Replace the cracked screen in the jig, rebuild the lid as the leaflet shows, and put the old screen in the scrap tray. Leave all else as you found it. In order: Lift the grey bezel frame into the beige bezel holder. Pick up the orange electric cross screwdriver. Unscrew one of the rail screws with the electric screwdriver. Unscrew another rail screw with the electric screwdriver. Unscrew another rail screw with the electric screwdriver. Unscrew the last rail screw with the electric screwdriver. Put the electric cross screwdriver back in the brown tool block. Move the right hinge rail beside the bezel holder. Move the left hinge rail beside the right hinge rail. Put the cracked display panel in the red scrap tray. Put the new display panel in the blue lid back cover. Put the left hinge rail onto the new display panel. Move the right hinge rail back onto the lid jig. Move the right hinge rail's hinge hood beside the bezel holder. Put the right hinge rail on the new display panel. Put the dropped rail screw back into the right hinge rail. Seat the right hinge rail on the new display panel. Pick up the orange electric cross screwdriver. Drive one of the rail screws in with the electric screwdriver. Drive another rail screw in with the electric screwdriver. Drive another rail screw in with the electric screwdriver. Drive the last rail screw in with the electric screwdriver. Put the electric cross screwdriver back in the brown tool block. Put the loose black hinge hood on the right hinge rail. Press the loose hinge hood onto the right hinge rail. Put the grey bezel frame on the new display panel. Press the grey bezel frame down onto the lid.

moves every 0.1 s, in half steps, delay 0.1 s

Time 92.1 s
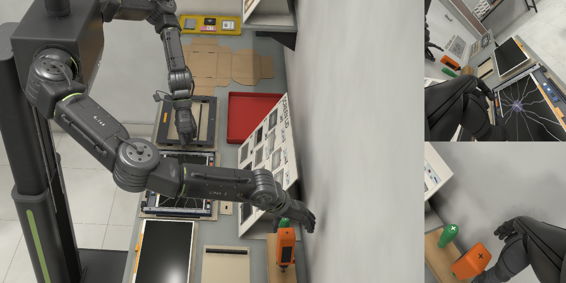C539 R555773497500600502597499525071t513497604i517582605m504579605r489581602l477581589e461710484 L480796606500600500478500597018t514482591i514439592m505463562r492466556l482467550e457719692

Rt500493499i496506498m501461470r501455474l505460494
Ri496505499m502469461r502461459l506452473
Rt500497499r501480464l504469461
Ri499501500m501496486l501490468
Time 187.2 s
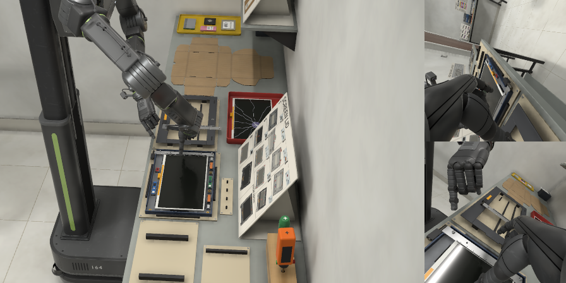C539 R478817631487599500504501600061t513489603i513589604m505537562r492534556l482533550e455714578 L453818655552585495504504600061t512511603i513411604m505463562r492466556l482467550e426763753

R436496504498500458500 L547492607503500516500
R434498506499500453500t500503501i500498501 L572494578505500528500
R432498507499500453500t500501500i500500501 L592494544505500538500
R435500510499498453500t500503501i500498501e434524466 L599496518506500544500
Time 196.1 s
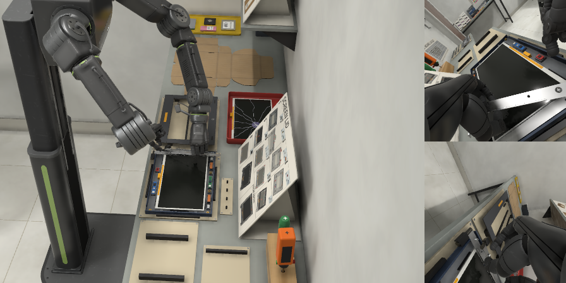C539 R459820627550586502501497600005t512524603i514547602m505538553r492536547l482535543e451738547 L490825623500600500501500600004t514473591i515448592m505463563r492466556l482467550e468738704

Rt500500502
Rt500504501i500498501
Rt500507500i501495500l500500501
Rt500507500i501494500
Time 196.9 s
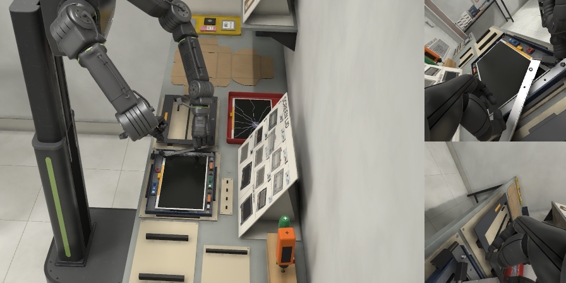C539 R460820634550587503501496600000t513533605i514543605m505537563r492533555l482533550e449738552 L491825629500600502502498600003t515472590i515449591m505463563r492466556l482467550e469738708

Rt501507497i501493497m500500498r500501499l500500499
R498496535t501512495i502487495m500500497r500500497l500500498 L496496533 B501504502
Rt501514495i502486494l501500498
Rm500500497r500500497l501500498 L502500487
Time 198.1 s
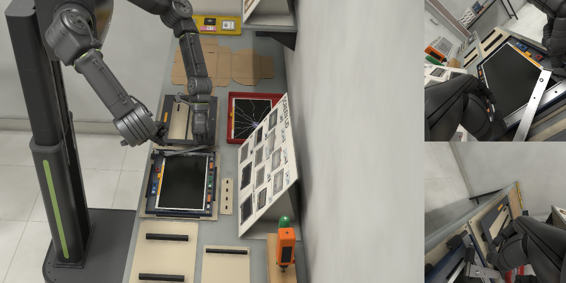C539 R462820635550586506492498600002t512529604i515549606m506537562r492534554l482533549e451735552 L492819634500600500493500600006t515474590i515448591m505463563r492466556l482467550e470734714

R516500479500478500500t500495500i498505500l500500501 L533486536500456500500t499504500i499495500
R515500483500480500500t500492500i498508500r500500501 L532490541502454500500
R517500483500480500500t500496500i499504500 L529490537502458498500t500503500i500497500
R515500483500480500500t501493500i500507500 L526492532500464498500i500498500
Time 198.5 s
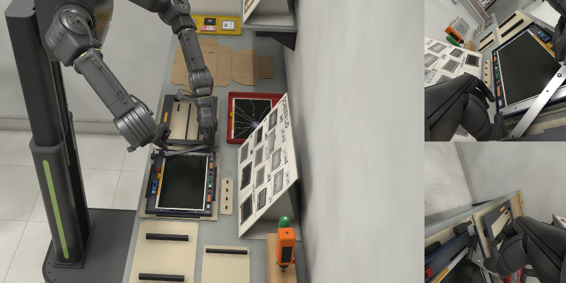C539 R465820631549586513478497598016t512520604i513559606m506537562r492534556l482533550e452731548 L498816641500600501465499594013t514479590i514442591m505463563r492466556l482467550e466735722

R517500481500478500500t501497501i500503500 L518494521500476498500
R517500481500478500500t501493500i500507500
R517500481500480500500t500497500i500503499
R517500481502480500500t500493500i500507500 L498498500500498500500
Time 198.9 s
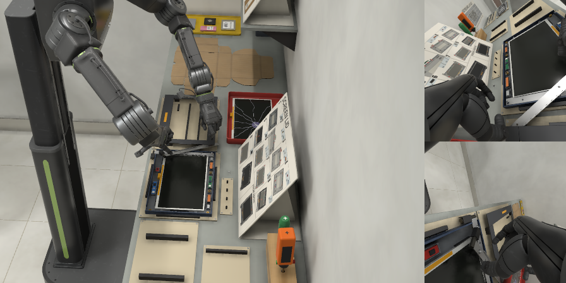C539 R468820628547586519468497595023t513515604i513564606m506537562r492534556l482533550e452729547 L501816644500600501455499589015t514480590i514441591m505463563r492466556l482467550e464737725

R515500481500480500500t500497500i500502500 L498498500
R515500481500480500500t500493500i500507500
R512500486500486500500
R507500493500492500500
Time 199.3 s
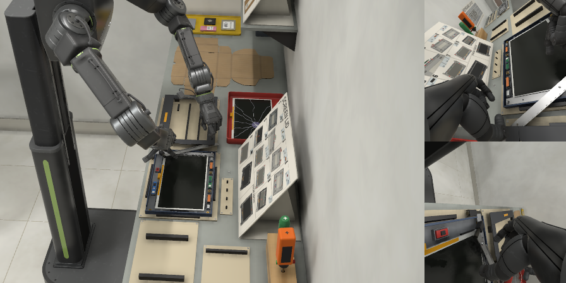C539 R470820625544586524457497590032t513509604i513570605m506537562r492534556l482533550e451729545 L501816644500600501454499589015t514480590i514441591m505463563r492466556l482467550e464737725

Rt500498500
hold
R498504502
R498516502
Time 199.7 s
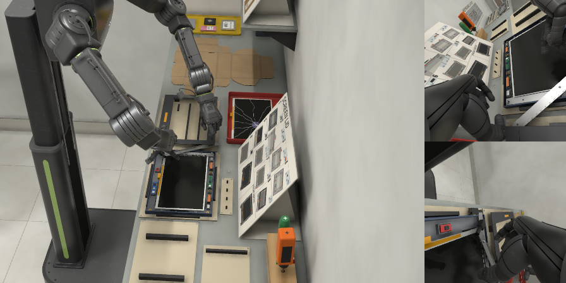C539 R471820624544586525455497589036t513506604i513573605m506537562r492534556l482533550e451729544 L501816644500600501454499589015t514480590i514441591m505463563r492466556l482467550e464737725

R498528502
R496534501
R498532498
R499526496
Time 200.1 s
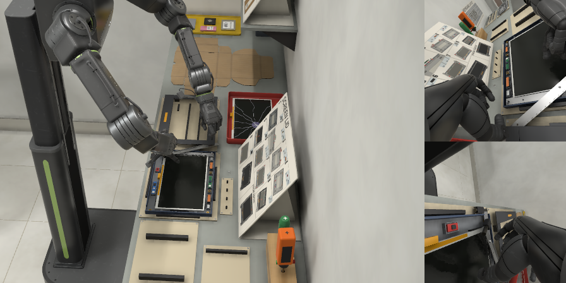C539 R471825625544586525455497589036t512506604i513573605m506537562r492534556l482533550e449732546 L501816644500600501455499589015t514480590i514441591m505463563r492466556l482467550e464737725

R503518493
R502510491
R504504489
R504502489
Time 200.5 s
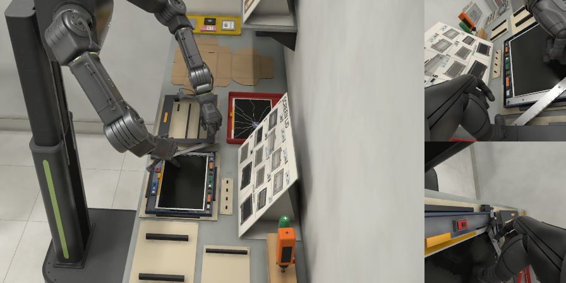C539 R472828623544586525455497589037t512506604i513573605m506537562r492534556l482533550e445736546 L501816644500600501455499589015t514480590i514441591m505463563r492466556l482467550e464737725

R504500489
R504500489
R504500489
R504500489
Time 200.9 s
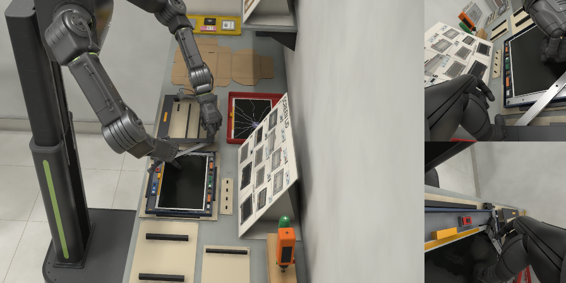C539 R473828621544586525455497589037t512506604i513573605m506537562r492534556l482533550e445736545 L501816644500600501455499589015t514480590i514441591m505463563r492466556l482467550e464737725

R503494493
R498480498
R491470504
R479468508
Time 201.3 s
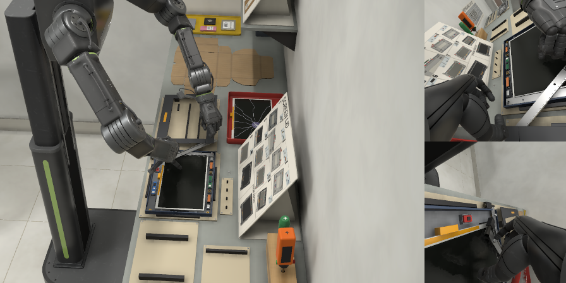C539 R473826620544586525455497589037t512506604i513573605m506537562r492534556l482533550e445734544 L501816644500600501455499589015t514480590i514441591m505463563r492466556l482467550e464737725

R470470512
R461474511
R458478512
R457482510
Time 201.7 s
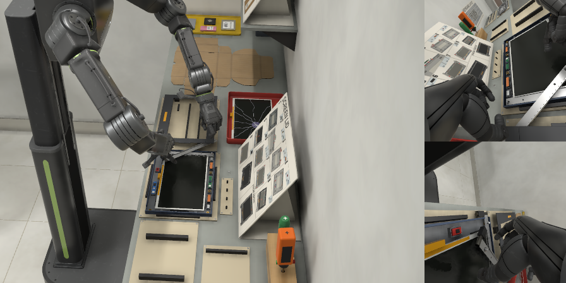C539 R468822622544586525455497589037t512506604i513573605m506537562r492534556l482533550e447730542 L501816644500600501455499589015t514480590i514441591m505463563r492466556l482467550e464737725

R465486509
R479490506
hold
hold
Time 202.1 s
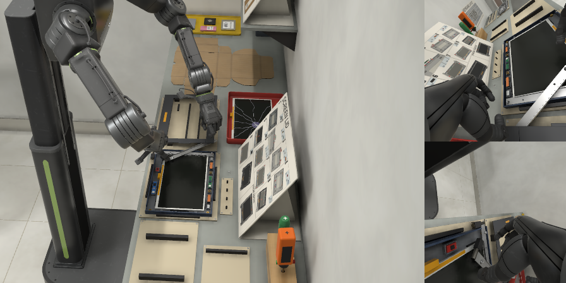C539 R463820623544586525455497589037t512506604i513573605m506537562r492534556l482533550e448728542 L501816644500600501455499589015t514480590i514441591m505463563r492466556l482467550e464737725

hold
R498506502500492500500 L485506507500510500500t500501500
R497512505500486500500 L470512512500520500500t500503500i500498500
R498520509500478500500 L452520517500532500500
R498524511500476500500 L441524521500540500500t500503501i500497500e520472506
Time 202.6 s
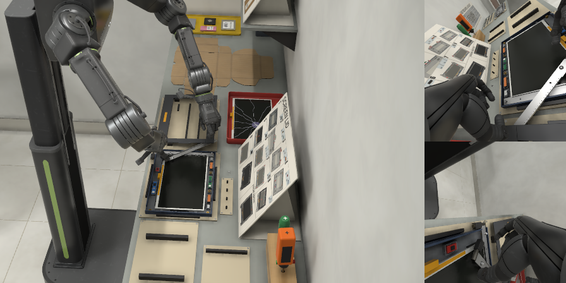C539 R463821623543586527452497587037t512506604i513573605m506537562r492534556l482533550e448729542 L499817644500600501459499591016t514481590i514440591m505463563r492466556l482467550e464736725

R498524511500478500500e497524519 L433528523500546500500e527466501
R498524509500482500500e493524516 L431530525498548500500t499502500i499498500
R497524505e490524514 L433528525498546500500e521474492
R496524503e490522512 L441528523500540500500e507492495
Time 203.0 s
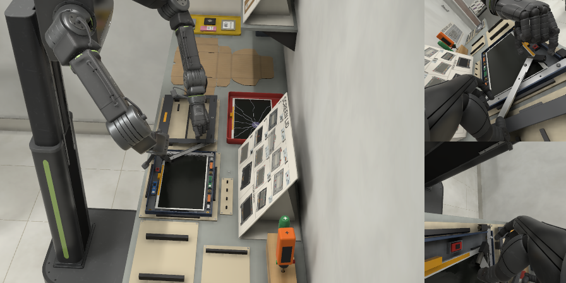C539 R463825625539586532441497580037t512506604i513573605m506537562r492534556l482533550e448732545 L489821648501600500483500599021t514484591i514437591m505463563r492466556l482467550e467732726

R498518500e493516507 L452534517500530500500t500501500
Re496508503 L465540511500520502500
L481544506500512502500
L490540502
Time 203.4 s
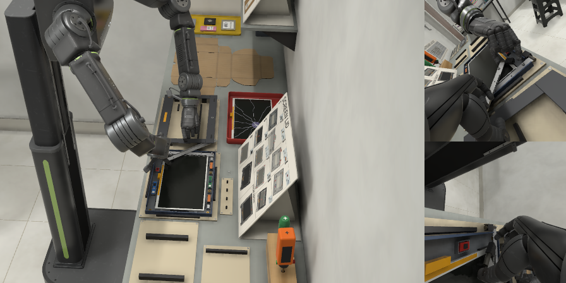C539 R462828625538586533439497579037t512506604i513573605m506537562r492534556l482533550e446735546 L481827651501600500502500600022t513485590i513437591m505463563r492466556l482467550e467732725

L496528501
R498498500
hold
Rt500503500i500497500 Lt500498500i500503500
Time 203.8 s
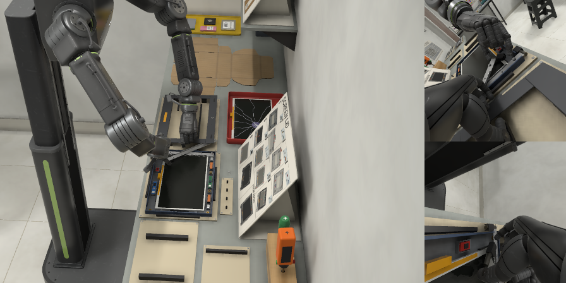C539 R462828625538586533439497579037t512506604i513573605m506537562r492534556l482533550e446735546 L480833651500600500505500600022t513485590i513437591m505463563r492466556l482467550e464737723

Rt500506500i500494500 L498498500t501496500i501505500
hold
Rt500505500i500495500 Lt501496500i501505500
Rt500504500i500495500 Li500504500
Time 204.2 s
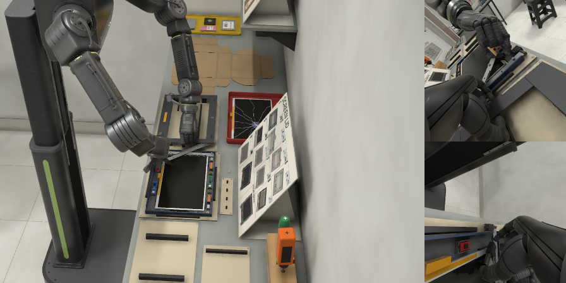C539 R462828625538586533439497579029t513511604i513568605m506537562r492534556l482533550e446735546 L480833651500600500505500600017t514482590i514441591m505463563r492466556l482467550e464737723

Ri500495500 Lt500498500
Rt500504500i500495500 Lt499501499i500502499
Rt500501500i500499500 Lt500495498i501506497m500500498r500500498l500500499
Rt501509499i501492499m500500499r500500499l500500499 Lt501490497i502511495m500500497l501500498
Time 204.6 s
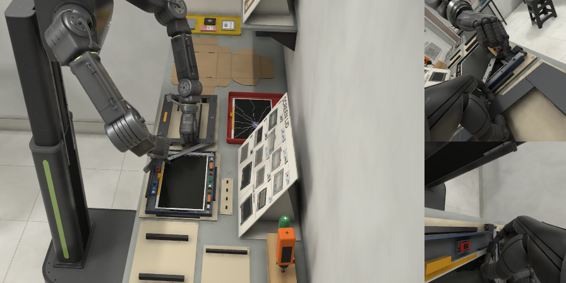C539 R462828625538586533439497579025t513513604i513564605m506537562r492534556l482533550e446735546 L480833651500600500505500600015t514481590i514443592m505463563r492466556l482467550e464737723

Rt501518497i502483497m500500497r500500497l500500498 Lt501488497i502511495r500500497
Rt502523495i503478494l501500498 Lt501488496i502512495m500500497l501499498
Rm500500497l501500498 Lt501487496m500500497r500500498l501500498
Rt502523494i502478493m500500497r500500498l501501498 Lr500500498l500500498
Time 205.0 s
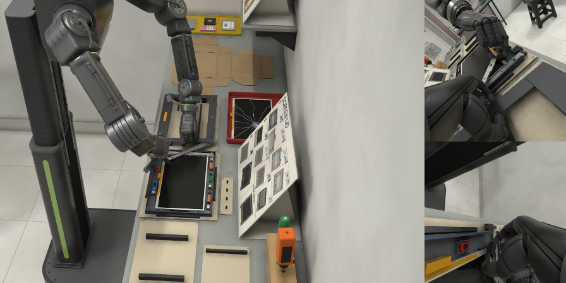C539 R462828625538586533439497579020t513516604i514561605m506537560r492534553l482533548e446735546 L480833651500600500505500600012t514479590i515445591m505463559r492466553l483467548e464737723

Rr500500498 Lm500500497r500500498l500500498
Rm500500497r500500498l500500498
Rr500500498l500500498 Lt501490496i502512496m500500498r500500498l500500498
Rm500500497r500500498 Li502511496m500500498r500500498
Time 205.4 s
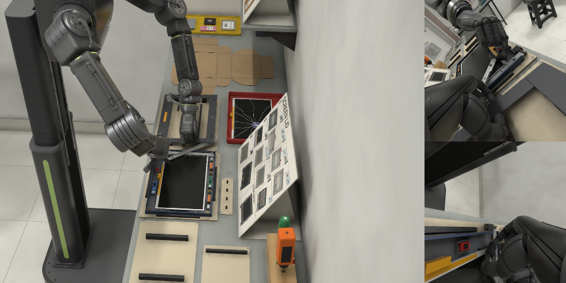C539 R462828625538586533439497579020t513516605i512560605m506537556r492534551l483533546e446735546 L480833651500600500505500600012t514478591i514445591m505463556r492467551l482467545e464737723

Rr500500498l500500498 Lt501491496m500500498l500499498
Rm500500498r500501498l500501498 Lt501492497i502510496m500499498r500499498
Rm500501498 L500498498t500493497i501509496
Rr500501499 Lt500494498i501508497l500499499
Rr500501499l500501499 Lr499499499
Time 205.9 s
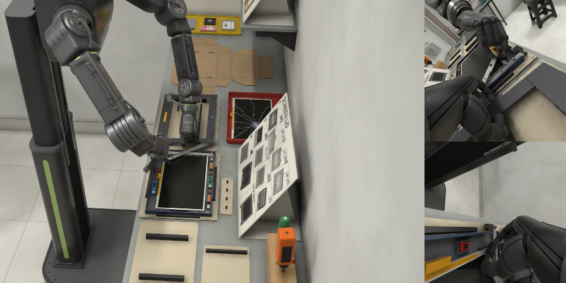C539 R462828625538586533439497579020t513516605i512560605m506538553r492535548l482534543e446735546 L480833651500600500505500600012t514478591i514444592m505462553r492466548l482466543e464737723

hold
Rr499501499 Lt500495497i501507497r500499500
L498500500r500499500
Lt500495498
hold
Lt500494498i501509497
Lt500493497
hold
Rt501523494 Lt500494497
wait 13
Rt501523493 L498494500
L498490500
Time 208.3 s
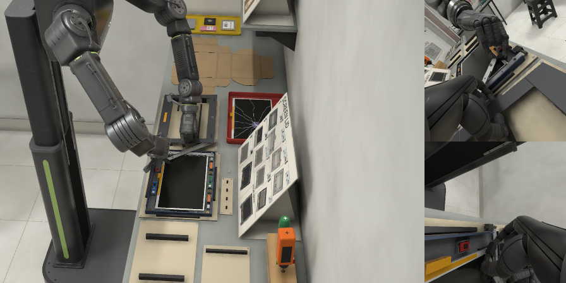C539 R462828625538586533439497579020t512516605i512560605m506538553r491536547l482535543e446735546 L480833651500600500505500600012t514478590i514444592m505462553r492464547l482465543e464737723

L498486500
L498486500
R493498497t501523494
R489496494 Lt500495498i502508496
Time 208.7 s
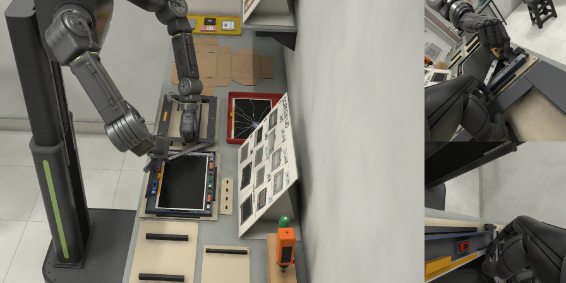C539 R462828625538586533439497579020t512516604i512561605m506538553r491536547l482535543e446735546 L480831651500600500505500600012t514478590i514444592m505462553r492464547l482465543e465736724

R484496489t501523494
R481496487
R477496484
R472494483
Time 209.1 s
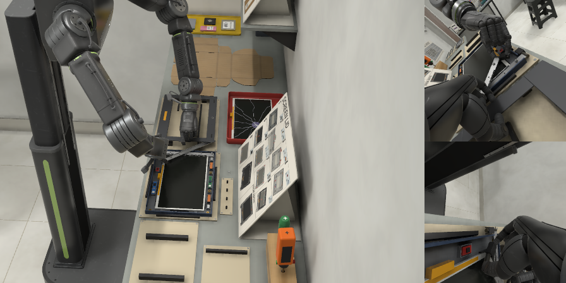C539 R460828623538586533439497579020t511516604i512560605m506538553r491536547l482535543e445735544 L480831651500600500505500600012t514478591i515444592m505462553r492464547l482465543e465736724

R470494479 Lt500494497i501509496
R469494477
R467494476
R463494476i504479494 L496498501
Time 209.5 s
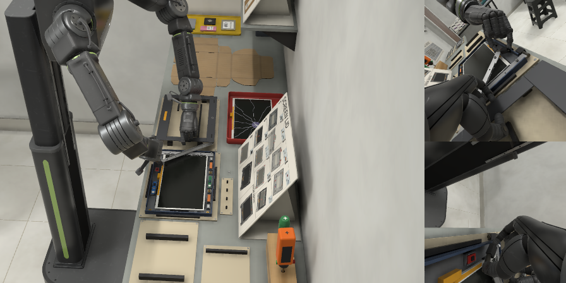C539 R455827620538586533439497579019t511517604i512560605m506538553r491536547l482535543e441733540 L480831651500600500505500600012t514478590i515444592m505462553r492464547l482465543e465736724

R465496478t503518495i503484495
R470496479i502490497
R479496488t502509497i501490497 L498504500
R489498494t502511496i501489496 L498510500
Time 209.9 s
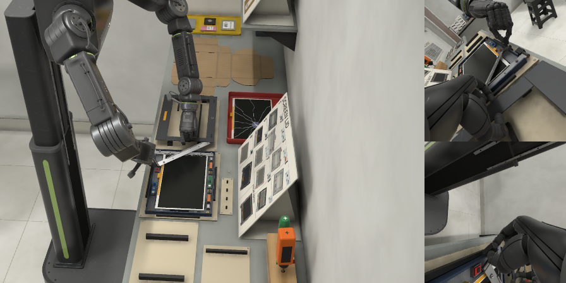C539 R451826616538586533439497579000t512533601i515544602m506538552r491536547l482535543e438732538 L480831651500600500505500600012t514478590i515444592m505462553r492464547l482465543e465736724

Rt502512495i501489495 L498514500
R498500500t503514495i502488495 L498516502t500495498i501507497
Ri502487495 Lt500498499i500503499
Lt500501500i500499500
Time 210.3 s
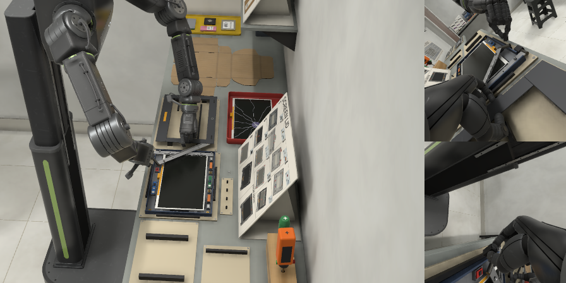C539 R449826615538586533439497579000t512533602i515543602m506538552r491536547l482535543e437732537 L480833651500600500505500600012t514478590i515444592m505462553r492464547l482465543e464738723

Rt503515494i503486493 Lt500502500i500499500
Rt503516494i503485493 Lt500503500i500499500
Lt500503500i500498500
Lt499505500i499495500m500500501r500500501l500500501
